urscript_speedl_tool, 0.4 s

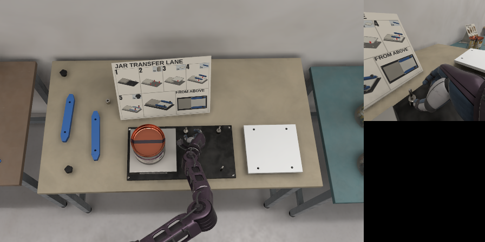R 78 1540 565, -38 71 59, 84 0 54, 24, tips 12 14 104, 13 65 105, 5 36 61, -8 34 53, -18 33 49. Base. Camera 1608, 2 93 38, 100 -3 0

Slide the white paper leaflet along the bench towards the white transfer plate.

speedl(in_tool([0.003, 0.002, -0.011, 0.00, 0.00, 0.00]), a=5)
rq_move(181)
set_thumb([0.000, 0.000, 0.000])
set_index([0.000, 0.000, 0.000])
set_middle([-0.001, 0.001, 0.003])
set_ring([0.000, -0.001, 0.003])
set_little([0.000, 0.000, 0.000])
set_base([0.000, 0.000, 0.000])
